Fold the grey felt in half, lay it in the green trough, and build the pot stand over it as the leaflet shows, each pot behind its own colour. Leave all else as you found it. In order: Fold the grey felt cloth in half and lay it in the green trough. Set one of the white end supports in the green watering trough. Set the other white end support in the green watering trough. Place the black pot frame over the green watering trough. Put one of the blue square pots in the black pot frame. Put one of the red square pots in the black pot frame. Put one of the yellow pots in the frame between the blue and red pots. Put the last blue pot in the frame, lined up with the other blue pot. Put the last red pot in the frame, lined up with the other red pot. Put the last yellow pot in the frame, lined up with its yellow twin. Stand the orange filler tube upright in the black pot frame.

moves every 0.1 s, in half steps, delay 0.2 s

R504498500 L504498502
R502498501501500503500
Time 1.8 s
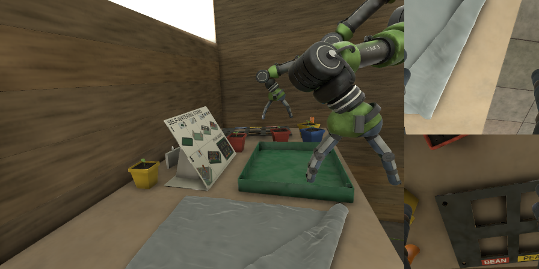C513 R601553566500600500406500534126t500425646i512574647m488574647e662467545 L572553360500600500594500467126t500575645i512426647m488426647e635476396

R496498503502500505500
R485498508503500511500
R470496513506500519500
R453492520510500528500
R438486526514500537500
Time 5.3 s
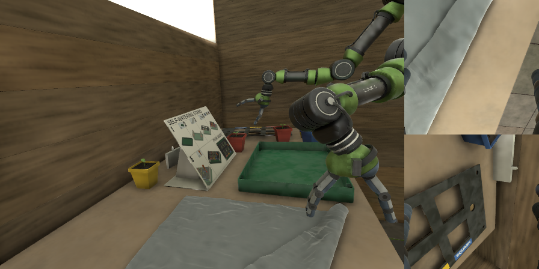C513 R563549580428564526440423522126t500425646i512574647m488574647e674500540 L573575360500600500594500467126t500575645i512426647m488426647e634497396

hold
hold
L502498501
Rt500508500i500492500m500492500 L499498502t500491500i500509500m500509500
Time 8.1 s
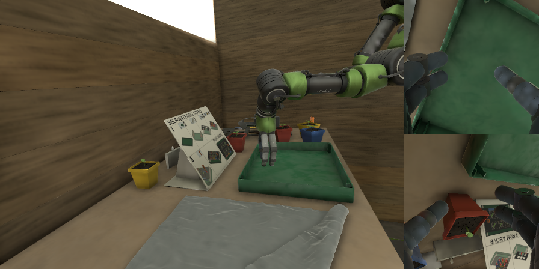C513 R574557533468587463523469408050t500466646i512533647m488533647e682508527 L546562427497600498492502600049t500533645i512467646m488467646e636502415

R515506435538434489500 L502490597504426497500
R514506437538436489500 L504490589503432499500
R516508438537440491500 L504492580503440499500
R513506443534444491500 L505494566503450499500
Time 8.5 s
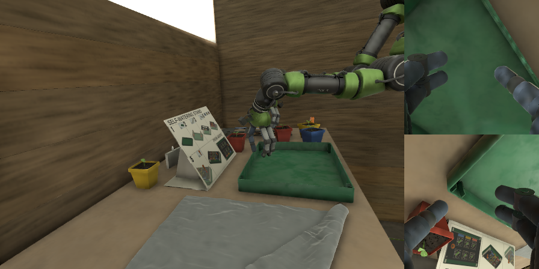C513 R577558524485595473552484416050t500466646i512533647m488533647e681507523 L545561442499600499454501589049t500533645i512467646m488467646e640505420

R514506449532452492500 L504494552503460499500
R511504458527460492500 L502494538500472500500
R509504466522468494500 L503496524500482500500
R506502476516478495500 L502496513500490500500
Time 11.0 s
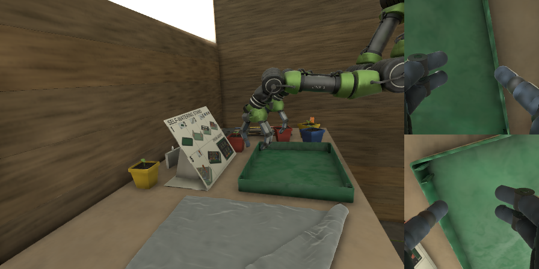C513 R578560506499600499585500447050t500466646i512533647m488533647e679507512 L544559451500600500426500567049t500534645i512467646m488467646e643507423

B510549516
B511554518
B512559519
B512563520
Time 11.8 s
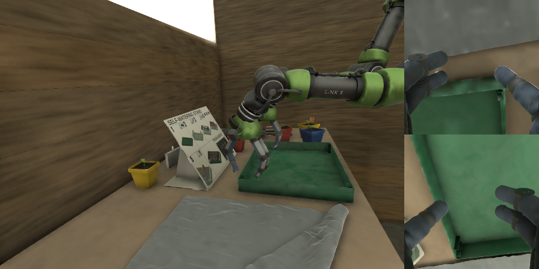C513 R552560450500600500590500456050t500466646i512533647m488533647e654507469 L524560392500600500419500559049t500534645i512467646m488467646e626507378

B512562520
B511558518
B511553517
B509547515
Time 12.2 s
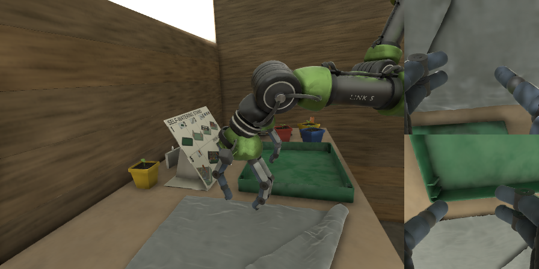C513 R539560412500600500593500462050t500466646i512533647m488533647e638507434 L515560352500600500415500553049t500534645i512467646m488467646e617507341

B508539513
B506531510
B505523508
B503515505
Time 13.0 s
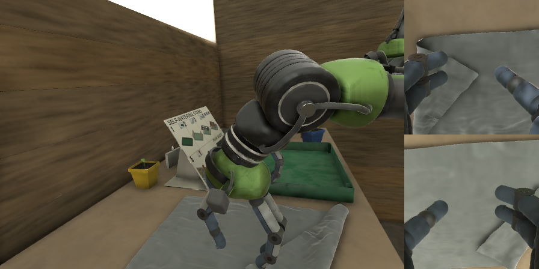C513 R531560385500600500594500467050t500466646i512533647m488533647e628507412 L509560324500600500413500549049t500534645i512467646m488467646e612507318

hold
hold
hold
hold
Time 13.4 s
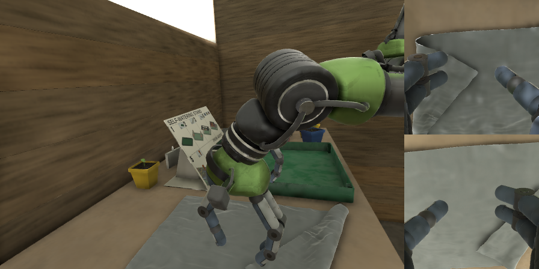C513 R531560386500600500594500466050t500466646i512533647m488533647e628507412 L510560325500600500413500549049t500534645i512467646m488467646e612507318

hold
R503500504 L503498504
R502510505 L501508507
R499524506 L497524510
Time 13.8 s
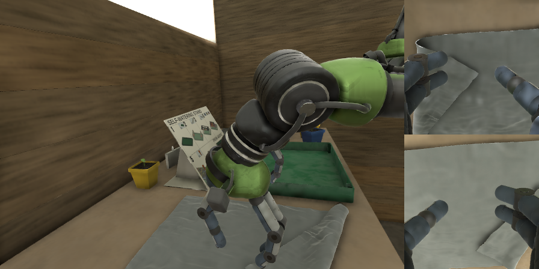C513 R531560385500600500594500467050t500466646i512533647m488533647e628507412 L509560324500600500413500549049t500534645i512467646m488467646e612507318

R497546510500502500500 L494546515500502500500
R498564512 L492564519
R498576512 L494574519
R499578511 L497576514
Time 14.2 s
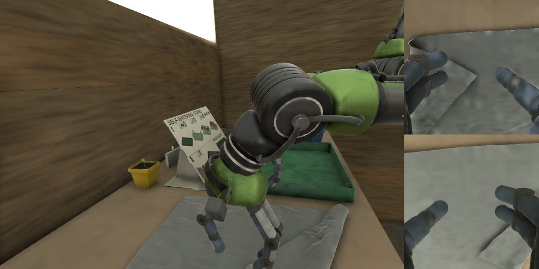C513 R530567386500600500594500466050t500466646i512533647m488533647e628507412 L508567326500600500413500550049t500534645i512467646m488467646e610506319

R499570506 L501570507
R503562504 L503562504
R502548501 L504548502
R504536500 L502536501
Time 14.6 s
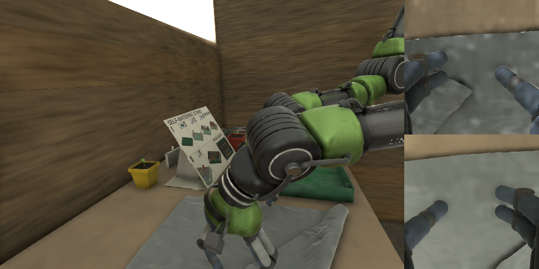C513 R530579388500600500594500466050t500466646i512533647m488533647e626506412 L508579328500600500413500550049t500534645i512467646m488467646e608504319

R502524501 L502522501
R504514502 L502514501
R502506501
hold
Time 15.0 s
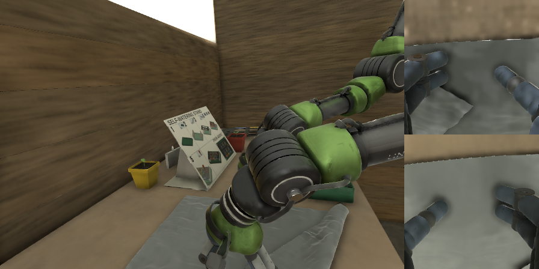C513 R530585388500600500594500466050t500466646i512533647m488533647e624505411 L508585328500600500413500550050t500533645i512467646m488467646e606503319

Lt500501501i500500501m500500501
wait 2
Rt500505500i500495500m500495500 Lt500495500i500505500m500505500
hold
Rt500505500 Lt500495500i500505500m500505500
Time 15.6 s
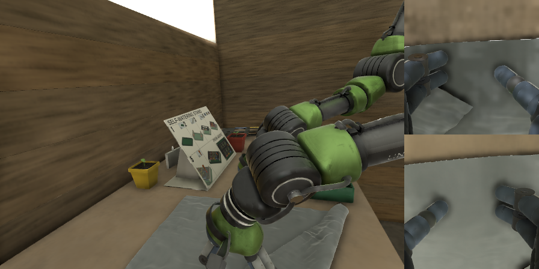C513 R530585388500600500594500466050t500466646i512533647m488533647e624505411 L508585328500600500413500550050t500533646i512467647m488467647e606503319

Rt500505500i500495500m500495500 Lt500495500i500505500m500505500
Rt500505500i500495500m500495500 Lt500495500i500505500m500505500
Rt500505500i500495500m500495500 Lt500495500i500505500m500505500
Rt500505500i500495500m500495500 Lt500495500i500505500m500505500
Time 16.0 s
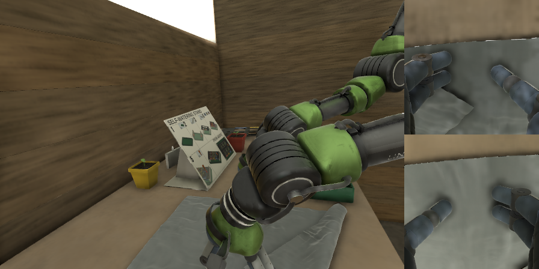C513 R530585387500600500594500466041t500470646i512529647m488529647e624505411 L507585328500600500413500550041t500529646i512471647m488471647e606503319

Rt500505500i500495500m500495500 Lt500495500i500505500m500505500
Rt500505500i500495500m500495500 Lt500494500i500505500m500505500
Rt500505500i500495500m500495500 Lt500494500i500505500m500505500
Rt500505500i500495500m500495500 Lt500494500i500505500m500505500
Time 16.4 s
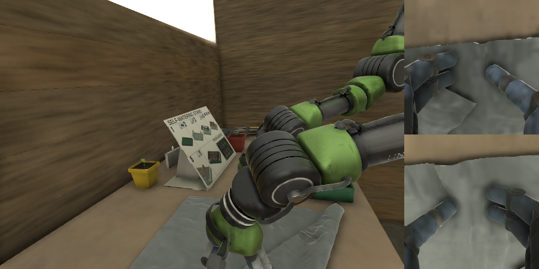C513 R530585387500600500594500466031t500476646i512524647m488524647e624505411 L507585328500600500413500550031t500524646i512476647m488476647e606503319

Rt500506500i500495500m500495500 Lt500494500i500505500m500505500
Rt500506500i500495500m500495500 Lt500494500i500505500m500505500
Rt500506500i500495500m500495500 Lt500494500i500505500m500505500
Rt500506500i500495500m500495500 Lt500494500i500505500m500505500
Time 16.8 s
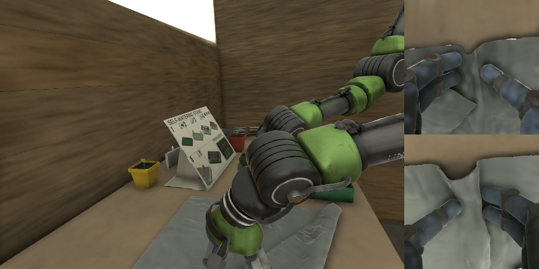C513 R530585387500600500594500466019t500482646i512518646m488518647e624505411 L507584328500600500413500550018t500517646i512482647m488481647e606503319

Rt500506500i500495500m500495500 Lt500494500i500505500m500506500
Rt500506500i500495500m500495500 Lt500494500i500505500m500506500
Rt500506500i500495500m500494500 Lt500494500i500505500m500506500
Rt500506500i500495500m500494500 Lt500494500i500505500m500506500
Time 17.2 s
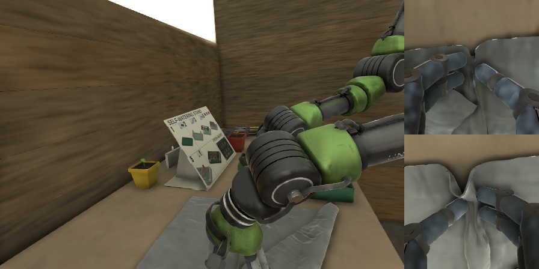C513 R530585387499600500594500466009t500488646i512514647m488514647e624505411 L507584328500600500413500550008t500512646i512487647m488486647e606503319

Rt500506500i500494500m500494500 Lt500493499i500506499m500507499
Rt500501499i500493499m500493499 Lt500498499i500506500m500507499
Ri500492499m500497499 Li500506500m500508499
Rt500509496i500493497m500492497 Li500507500m500503499
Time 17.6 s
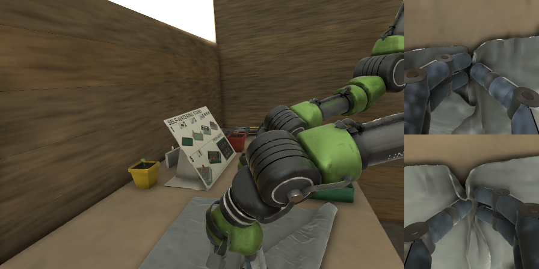C513 R530584387499600500594500466003t500492647i512511648m488511648e624505411 L507584328500600500413500550000t500507647i512492647m488490648e606503319

Rt500519492i500487494m500486494 Lt500496498i500503498m500504498
Rt500527485i500481490m500480490 Lt500486494i500509495m500510495
Rt500528484i500479489m500478489 Lt500478489i500515492m500517492
Lt500473484i500520489m500522489
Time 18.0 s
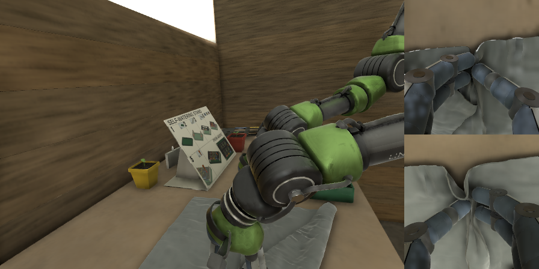C513 R530584387499600500594500466001t500491646i512509648m488510648e624505411 L508584328500600500413500550000t500509647i512495648m488492648e606503319

hold
Lt500476485
hold
R504500505 L504498500
R504494505 L504492500
R504482505 L504480500
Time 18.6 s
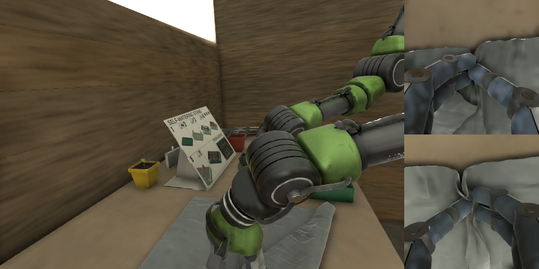C513 R530584387499600500594500466000t500492646i512509647m488509647e624505411 L507585328500600500413500550000t500505645i512495646m488493647e606503319

R504466502 L503464499
R504444502 L503444499
R504424502 L502424501
R504404502 L502404501
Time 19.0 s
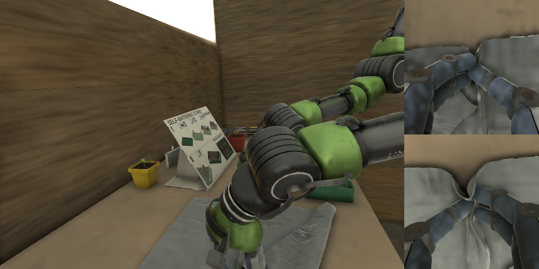C513 R530582388500600500594500466000t500492646i512510647m488509647e625505412 L508582328500600500414500550000t500505645i512495646m488493647e607504319

R502388501 L502388501
R504378502 L502376501
R504368502 L502368501
R504364502 L502362501
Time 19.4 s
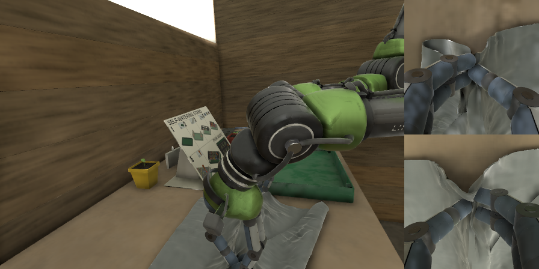C513 R530565388499600500594500466000t500492646i512510647m488509647e628507413 L508565328500600500413500550000t500505645i512495646m488493647e610506319

R502362501 L502360501
R500364504 L501360503
R496364507 L496364507
R489372517 L487370516
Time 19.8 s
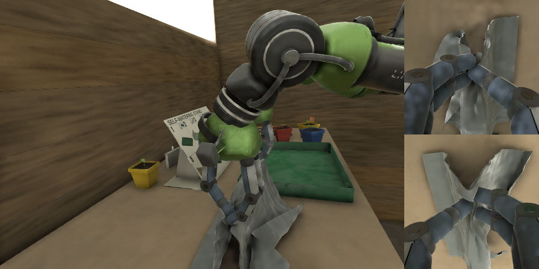C513 R530542388499600500594501466000t500492646i512510647m488509647e625505412 L508542328500600500413500550000t500505645i512495646m488493647e608504319

R477380526501502498500 L474378527498502499500
R462400541 L457396541
R449420552500504500500 L443418555500504500500
R442446560 L435444560
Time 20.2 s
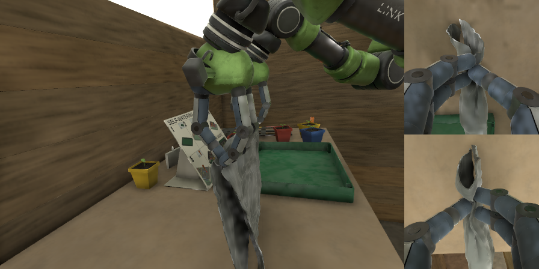C513 R528523390500600500594500466000t500492646i512510647m488509647e620502410 L506523330500600500414500550000t500505645i512495646m488493647e601500320

R442466560 L435466560
R448482554500502500500 L445482555500502500500
R460492544 L458492543
R473496529 L472494530
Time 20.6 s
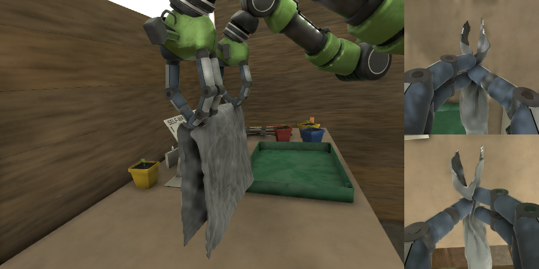C513 R518512398500600500593500464000t500492646i512510647m488509647e610495412 L495512339500600500414500552000t500505645i512495646m488493647e590490324

R486498517 L484496516
L493496508
R500498504
hold
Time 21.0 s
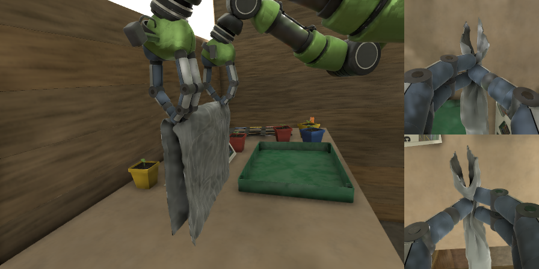C513 R512511404500600500593500463000t500492646i512510647m488509647e605491415 L488511345501600500415501552000t500505645i512495646m488493647e585484327

hold
hold
hold
hold
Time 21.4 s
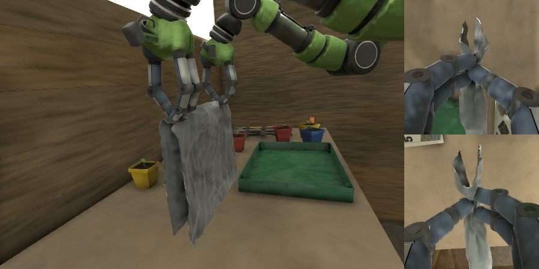C513 R511511405500600500593500463000t500492646i512510647m488509647e605491415 L488511345500600500415500552000t500505645i512495646m488493647e585484327

B499498500
B497492500
L504498502 B493483500
B489473500
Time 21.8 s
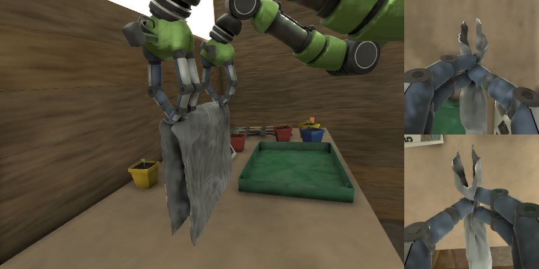C513 R511511405500600500593500463000t500492646i512510647m488509647e605491415 L488511346500600500415500552000t500505645i512495646m488493647e585484327

B485464500
B482456500
B479450499
B477444499
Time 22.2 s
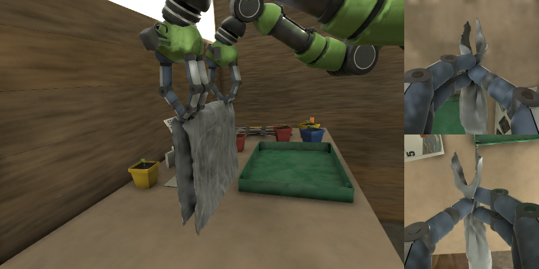C513 R518511416500600500593500463000t500492646i512510647m488509647e613491429 L494511357500600500415500552000t500505645i512495646m488493647e593484342

B475440499
B474436500
B473434500
B473433500
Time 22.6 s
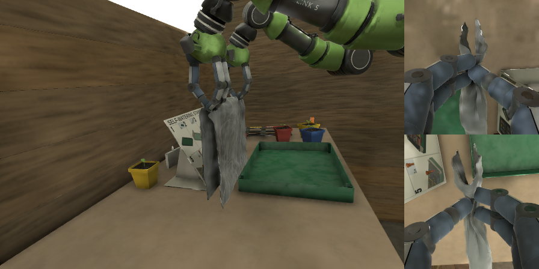C513 R531511439500600500593500463000t500492646i512510647m488509647e626491452 L507511380500600500415500553000t500505645i512495646m488493647e605484365

B473434499
B473436499
B475440499
B477445500
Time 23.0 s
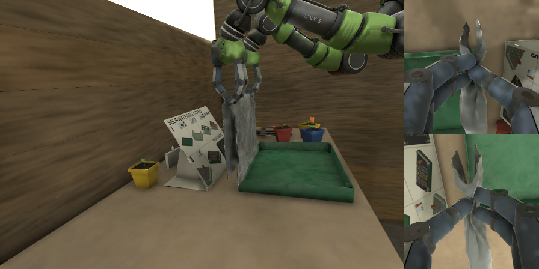C513 R545511466500600500593500463000t500492646i512510647m488509647e641491478 L521511407500600500415500553000t500505645i512495646m488493647e620484391

B480450500
B482457500
B485465499
B489474499
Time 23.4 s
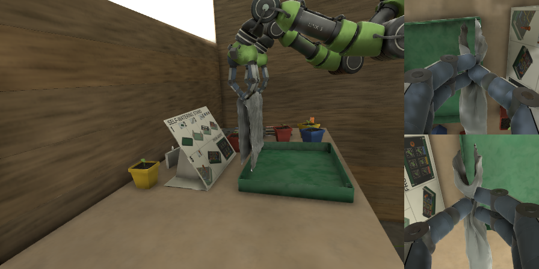C513 R557511487500600499593500463000t500492646i512510647m488509647e652491498 L534511428500600500415500553000t500505645i512495646m488493647e631483411

B493482500
B497491500
hold
hold
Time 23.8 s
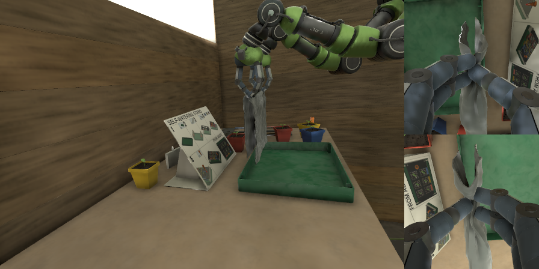C513 R563511497500600499593500463000t500492646i512510647m488509647e656491506 L539511438500600500415500553000t500505645i512495646m488493647e635483418

hold
hold
hold
hold
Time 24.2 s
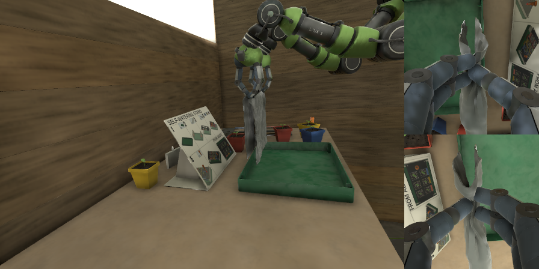C513 R562511496500600500593500463000t500492646i512510647m488509647e656491506 L538511437500600500415500553000t500505645i512495646m488493647e635484419

hold
hold
hold
hold
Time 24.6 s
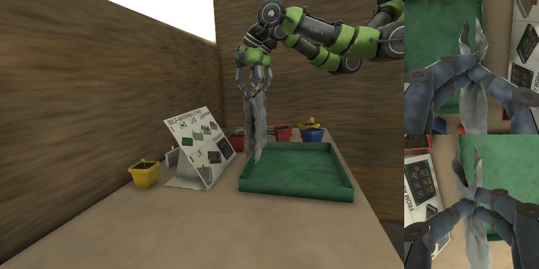C513 R563511497500600500593500463000t500492646i512510647m488509647e657491506 L539511438500600500415500553000t500505645i512495646m488493647e635484419

hold
hold
hold
hold
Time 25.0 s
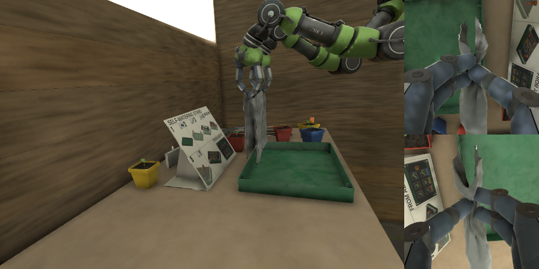C513 R562511497500600500593500463000t500492646i512510647m488509647e656491506 L539511437500600500415500553000t500505645i512495646m488493647e635484419

hold
hold
hold
hold
